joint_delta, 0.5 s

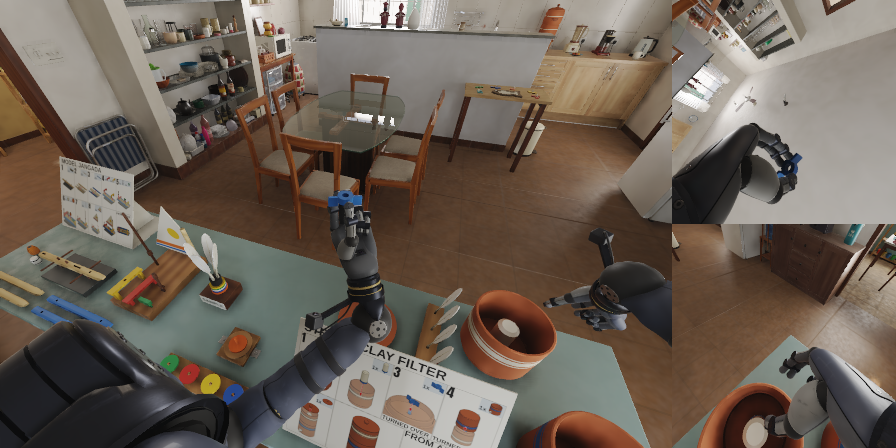R joints 72 36 -84 74 49 -70 115, 688 -230 248, 19 38 -90, 49 -84 -25, 63, tips 15 8 124, 24 86 126, 6 86 126, -10 40 66, -21 39 59. L joints 3 6 -25 111 48 66 87, 428 209 540, 0 0 100, -64 -77 0, 17, tips 17 -31 124, 24 -64 126, 6 -62 125, -10 -43 56, -22 -42 51. Torso joints 922. Base. Head 31 41. Camera 122 43 801, 64 39 -66, 52 -86 0

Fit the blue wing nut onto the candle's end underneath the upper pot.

R466474501431504517594499t500499500i500500500r500501499l500500500 L500500500501500499499485t501491497i498509497m500502499r500501500l500500500 B500500500
